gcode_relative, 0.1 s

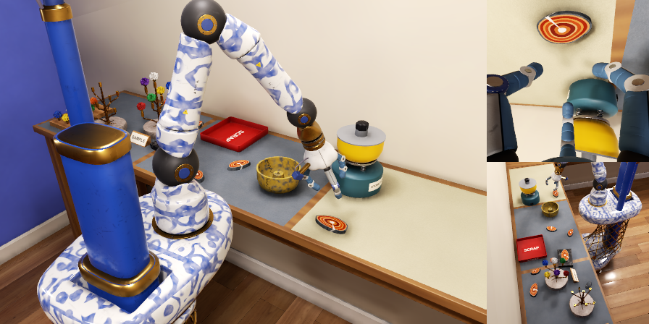R 357 -296 967, 28 -28 -92, 76 65 3, 73, tips 0 -45 147, 38 22 147, -38 22 147. Base. Camera -633 -614 1631, 74 45 -50, 50 -86 -3

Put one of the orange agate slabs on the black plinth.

G91 G1 X-4.6 Y0.0 Z-4.6 A1.7 B-1.5 C-5.4 S76.5
